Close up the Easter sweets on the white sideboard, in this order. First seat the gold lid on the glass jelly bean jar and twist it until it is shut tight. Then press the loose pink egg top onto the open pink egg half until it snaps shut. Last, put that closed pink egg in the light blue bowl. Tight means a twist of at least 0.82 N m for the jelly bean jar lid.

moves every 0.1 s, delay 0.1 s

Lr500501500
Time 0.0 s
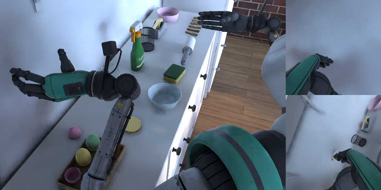C541 R564603480411482458455523586096t515488623i521606624m504606625r487607622l472604602e639662416 L441586382432497573573495568096t515512623i521394624m504394625r487393622l472396602e473639302

R497501499501500499500 L501506504498502498500t500496501i500505501m500505500r500505500l500503502
R492504498501501498500 L503517511495504496500
R487507497502501497500 L505529520492507494500i500505501m500505500r500505500l500503502
R483509497503501496500 L507538526490509492500t500495501m500501500r500503500l500503502e502503501
R480510497503502495500 L507542528488510490500t500488502i500506501m500502500e500501501
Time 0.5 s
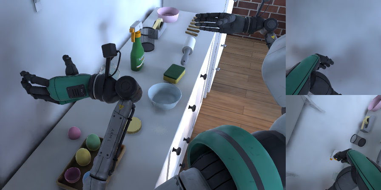C541 R560605479410486459456522587096t515488623i521606624m504606625r487607622l472604602e639662416 L443594387437507577577496563094t515508624i521400625m504399625r488399622l472399604e474641302

R478512495503502495500 L508543528487510489500t500496501i500502500m500501500e499500502
R477513495504502494500 L507544529488510489500t500492501i500504501m500503500e500502505
R476513495504502494500 L507543529488511490500t500505499i500497499m500501500e500502506
R475513495504503494500 L508544529488511490500e500503508
R475513494504503494500 L510543528487511490500e499504511
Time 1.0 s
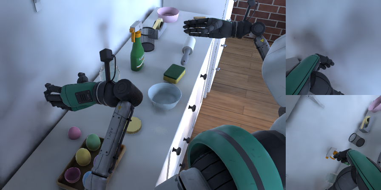C541 R548612477408498461462521590096t515488623i521606624m504606625r487607622l472604602e636662415 L447618403455534583587493549084t515501625i521403626m504401625r488400622l472401605e474641304

R475512494504502494500 L512541526487511489500i500499500e500505513
R476514495504502494500 L516540523487511489500e501506513
R476513495504503494500 L519535519487511491500
R476513495504503494500e500496504 L520529514487512493500
R475513495504502494500e501495506 L517521509487512497500
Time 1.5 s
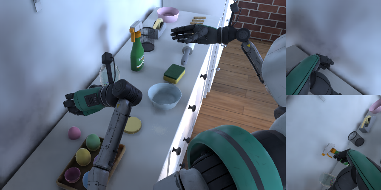C541 R535620475407510466468518593096t515488623i521606624m504606625r487607622l472604602e632662415 L456639415479558579593487534089t515505625i521401625m504401625r488400622l472401605e474644310

R476513495504502494500 L514515506488513501500
R475513495504502494500 L511510504488514504500
R475513494504503494500e496493505 L511509503488515504500
R475513494504503494500e496492507 L511508503487515505500
R476513495504503494500e495492506 L512508503487515505500
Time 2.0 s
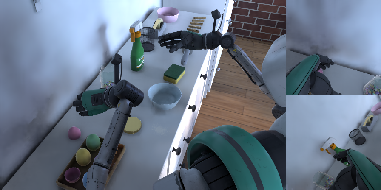C541 R523627473407522471473514595096t515488623i521606624m504606625r487607622l472604602e630660417 L464646417494574567599496513089t515505625i521401625m504401625r488400622l472401605e473642311

R476513495504502494500e493492507 L513508502488514504500
R475513495504502494500e493489508 L513507502488514504500
R475514494504502494500e493488508 L514508502488514504500
R475513494504502494500e491487508 L514507502488515504500
R476513495504503494500e489487507 L515508501488515504500
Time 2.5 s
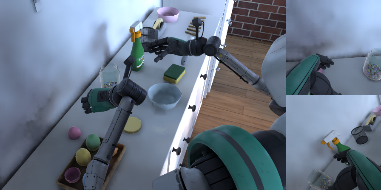C541 R510635470409534476478510597096t515488623i521606624m504606625r487607622l472604602e627655421 L471651418503587550599504487089t515505625i521401625m504401625r488400622l472401605e471639312

R475513495504503494500e487487507 L516508500487514505500
R475513495504502494500e486486506 L517507500488514505500
R476514495504502494500e485486505 L517507500488514504500
R478514495504502494500e485485504 L517506500488514504500
R479514495504502494500e485485504 L518506499487514504500
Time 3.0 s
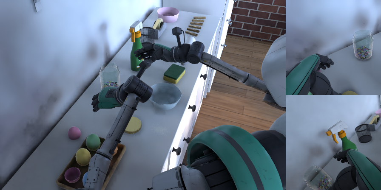C541 R497642468412545482483505598096t515488623i521606624m504606625r487607622l472604602e621648424 L479655417505596529592506461089t515505625i521401625m504401625r488400622l472401605e471639316

R481514496503502495500e486486503 L519506499487515504500
R483514497503502495500e487487503 L519507500487515504500
R486512498503502496500e489487502 L518507500488514504500
R488511497503502496500e490487502 L518507500488514504500
R492507498e493490502 L514504499491511503500
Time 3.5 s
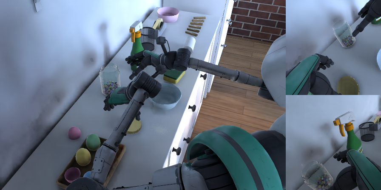C541 R488650467416553488486501599096t515488623i521606624m504606625r487607622l472604602e614641426 L488659416502600506579502438089t515505625i521401625m504401625r488400622l472401605e471640324

hold
hold
L500499500500500500500
hold
hold
R488508499t500503501i500497501m500497500r500497500l500498501e489492498 L503509500r500501500
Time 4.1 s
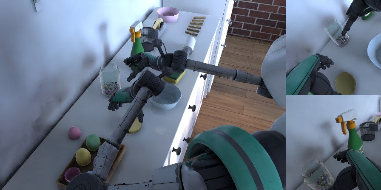C541 R487651467417554489487500599096t515488623i521606624m504606625r487607622l472604602e612638426 L491660415500600500574500432089t515505625i521401625m504401625r488400622l472401605e472640327

R476517498t500507502i500496501m500498500e477486494 L506519500t500495501i500503501m500502500
R467522496t500502501i500498501m500498500r500498500l500499501e467483489 L506525500t500499500i500501500m500501500
R466523496t500507502i500495501m500497500r500495500l500497502e463483484 L503523500t500496501i500502500m500501500r500501500
R471519496t500519503i500489502m500493500r500493500l500495503e464485482 L502519500t500492501i500504500m500502500
R478513497t500504500i500495500m500496500r500496500l500499501e470488481 L501514499t500502499i500499499m499500500
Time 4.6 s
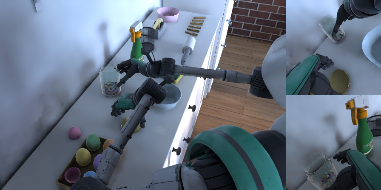C541 R475659465417554489487500599096t515492624i521602625m504604625r488603622l472602603e600632422 L493668416500600500574500433085t515503625i521403626m504402625r488401622l472401605e473643325

R488506499i500498499m500495500r500495500l500497502 L500508499i500498500m500499500
Rt500489498i500505499m500495500r500495500l500496502 Lm500499500
R500501500 L500500500i500499500
Rm500495500r500495500
Rm500495500r500495500l501496501
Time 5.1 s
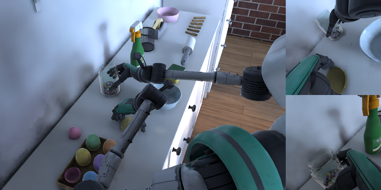C541 R469663465417554489487500599089t515493625i521599626m504595625r488594622l472596607e592629417 L493672415500600500574500433087t515504624i521402626m504402625r488402622l472401605e473644324

Rm500495500r500495500l501496502
Rt500506501i500497500m500499500r500501500l500499501
Rt500523503i500489502m500495500r500502500
Rt501539501i499481502m500491499
Rt502541498i499480501m500489499 L501500500
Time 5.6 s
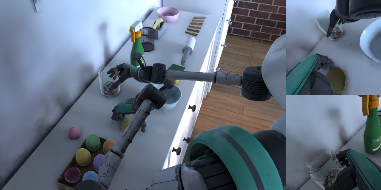C541 R469663465417554489487500599079t515499626i521596626m504591625r488591622l472592608e592629417 L493672415500600500574500433088t515505624i521402625m504402625r488402622l472401605e473643324

Ri499482500m500486498l500501500 L500503500
Rt502535496r500499500 L500505500
Ri500481500m501485498r500498500l500499500 L500506500
Rl500499500 L500505500
L500504500
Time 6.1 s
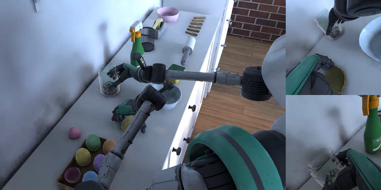C541 R469663465417554489487500599072t515505627i521592627m504591625r488591622l473592608e592629417 L493674415500600500574500433088t515505624i521402625m504402625r488402622l472401605e473644323

L500499500
hold
L500499500
hold
hold
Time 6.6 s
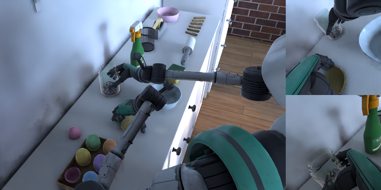C541 R470663465417554489487500599072t515505626i521591627m504591625r488590622l472591608e592629417 L493674416500600500574500433088t515505624i521402625m504402625r488402622l472401605e473644323

hold
Lt500495500i500504500m500504500r500504500l500501501
Lt500494500i500505500m500505500r500505500l500502501
Lt500494500i500505500m500505500r500505500l501503501
Lt500494500i500505500m500505500r500505500l501505502
Lt500494500i500505500m500505500r500505500l500505502
Lt500494500i500505500m500505500r500505500l500506502
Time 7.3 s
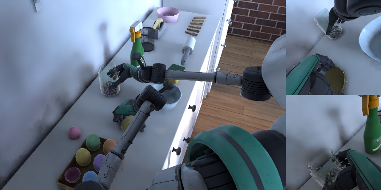C541 R469663465417554489487500599072t515505626i521591627m504591625r488590622l472591608e592629417 L493674416500600500574500433073t515497624i521409625m504408625r488408621l473408608e473644323

Lt500494500i500505500m500505500r500505500l499506501
Lt500499500i500501500m500501500r500505500l500504500
Lt500493500i500503500m500501500l499500499
Lt500485500i500506500m500503500l499497498
Lt501477499i500511500m500505500l499496498
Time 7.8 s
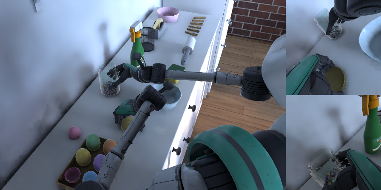C541 R469663465417554489487500599071t515505626i521591627m504591625r488590622l472591608e592629417 L493674416500600500574500433068t515494624i521412625m504410625r488415621l473418611e473644323

Lt501479499m500506500r500501500l499496498
Lt501479498i499512500m500508500r500503500l499498498
hold
Lm500508499
Lr500503500
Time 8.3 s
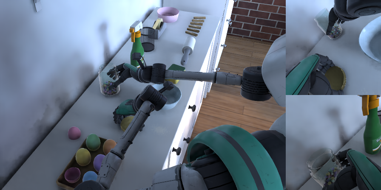C541 R469663465417554489487500599071t515505626i521591627m504591625r488590622l472591608e592629417 L493674416500600500574500433065t516491625i521412625m504410625r487415622l473416609e473644323

hold
L500496500500499500500
L500483500500496500500
L498469503500493500500
L491458509500490500500
L483455516500488500500t499479498r501503500
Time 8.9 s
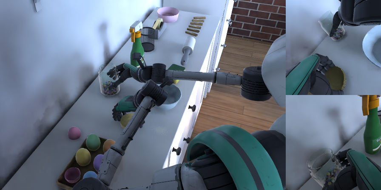C541 R469663465417554489487500599071t515505626i521592627m504591625r488590622l472591608e592629417 L493668416500600500577500436065t516492625i521412625m503411625r487416622l472416609e473644327

L474459524500487500500
L468467530500487500500
L466472534500487500500
L469474538500488501500e508480540
L475475543501488501500e512477543
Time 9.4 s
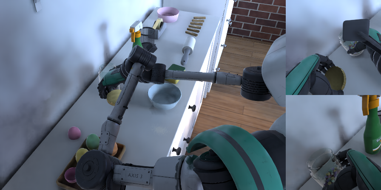C541 R469663465417554489487500599071t515505626i521591627m504591625r488590622l472591608e592629417 L479649429501600500589499455065t515492625i521412625m503411625r488416622l472416609e476639345

L481477547501487501500e518475547
L488480550501487501500
L493482551501488501500
L497485549501489501500
L498492541501490501500
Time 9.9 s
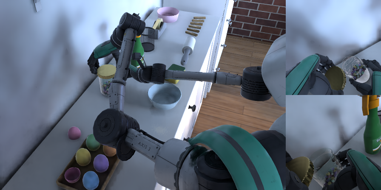C541 R469663465417554489487500599071t515505626i521591627m504591625r488590622l472591608e592629417 L471638453501600499597499475065t515492625i521412625m503411625r488416622l472416609e486625369

L499506526501491502500
L499515512501493502500
L499513504501496501500
hold
Lt498479498m501508500
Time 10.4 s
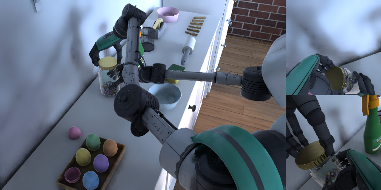C541 R469663465417554489487500599071t515505626i521591627m504591625r488590622l472591608e592629417 L470640465500600499599500489065t515492625i521412625m503411625r488416622l472416609e497618380

hold
L500500500
L500502501
L499504502
L499505503
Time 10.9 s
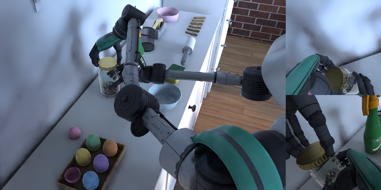C541 R469663465417554489487500599071t515505626i521591627m504591625r488590622l472591608e592629417 L470640465500600500599500489065t514492625i521413625m504411626r488416622l472416609e497618380

L499505503t501479498m501508499
L499504502
L499505501
L500505500
L500506500
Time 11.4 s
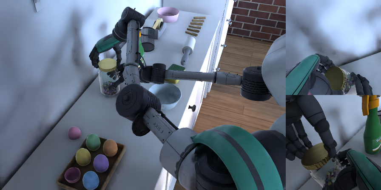C541 R469663465417554489487500599071t515505626i521592627m504591625r488590622l472591608e592629417 L470643466500600500599500489065t514492625i521413625m504411625r488416622l472416609e498619381

L500505499
L500506499
L500505499
L500504500
hold
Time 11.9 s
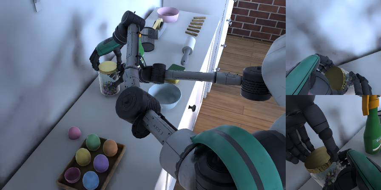C541 R469663465417554489487500599071t515505626i521591627m504591625r488590622l472591608e592629417 L469646466500600500599500489065t515492625i521413625m504411625r488416622l472416609e498620380

L500499500500500500500
hold
L500500500
Lt502479498
hold
hold
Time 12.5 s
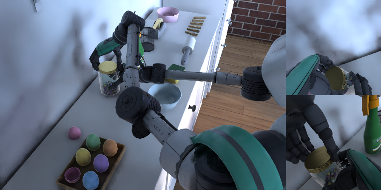C541 R469663465417554489487500599071t515505626i521592627m504591625r488590622l472591608e592629417 L469646466500600500599500489065t515492625i521413625m504411625r488416622l472416609e498620381

L501500499500516500500
L502501499500531500500t502468494i499518499m500511499r500504500
L501501498500539500500t502459490i499523497m500513498r500506499
L501501498500540500500t502458489
L501501499500540500500t501458489i499524497m501514498
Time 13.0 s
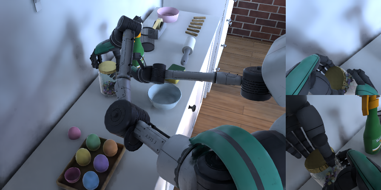C541 R469663465417554489487500599071t515505626i521592627m504591625r488590622l472591608e592629417 L470646466500600500587500450064t517491625i521413625m503411625r487417621l472416609e491626374

L502501499500540500500r501506500
L501501498500540499500t500458489e485504481
L501501498500540499500
L501501498500540499500
L500501498500540499500t499458489
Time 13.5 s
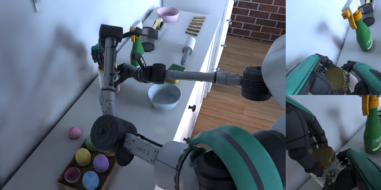C541 R469663465417554489487500599071t515505626i521592627m504591625r488590622l472591608e592629417 L470646465500600499534500406064t517491624i521413625m503411625r487417622l472416609e483629364

L500501498500540499500
L500501498500540500500
L500501498500540500500
L499501499500537499500t498458489
L500501499500524499500
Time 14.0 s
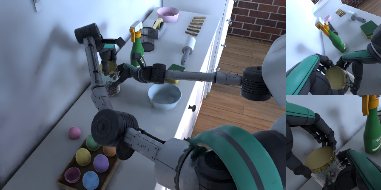C541 R469663465417554489487500599071t515505626i521592627m504591625r488590622l472591608e592629417 L470646464500600500466500406064t517491624i521413625m503411625r487417622l472416609e483625366

Rt500534496i499482500m501486499 L500501499500510500500
hold
L500501500
Lt498467494i500518499m501511499r501504500
Lt499489499i500506500m500504500r500501500
Lt500501500i500499500m500499500r500499500
Lt500501500i499499500r500499500l500498500
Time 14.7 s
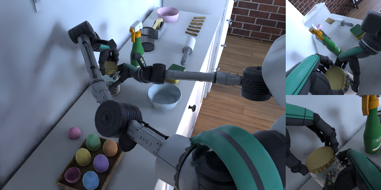C541 R469663465417554489487500599072t515505626i521592626m504592625r488590622l472591608e592629417 L470646464500600500452500412065t516492624i521413625m503411625r487417622l472416609e486621370

Lt500501500i500498500m500498500r500498500l500497500
Lt500501500i500498500m500497500r500497500
Lt500505500i500494500m500494500r500494500l501496500
Lt499512499i500490500m500491500r500490500l501493498
Lt499508500i500493500m501494500
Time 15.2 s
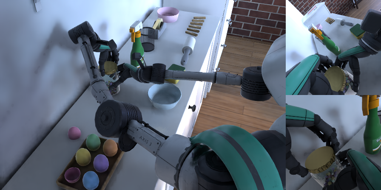C541 R469663465417554489487500599072t515505626i521592626m504592625r488590622l472591608e592629417 L470647464500600500452500412075t516497624i521408625m503406625r487412622l472410609e486621370

Lt499503500i500498500m501498500l500495498
L500499500500497500500i500503500m500502500l499495498
L499498502500480500500m500504500
L498498503500462500500t500499500m500503500
L499498502500451500500
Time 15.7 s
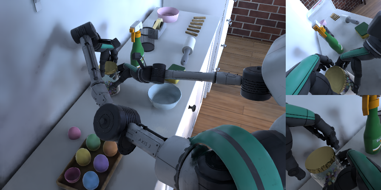C541 R469663465417554489487500599072t515505626i521592626m504591625r488590622l472591608e592629417 L470647465500600500469500405083t515502624i521405625m504404625r487405622l473405607e485623369

L500499502500449500500t500499500
L501500502501449500500e498505496
L501499502501449500500
L500499501500449500500
L500499501500449500500
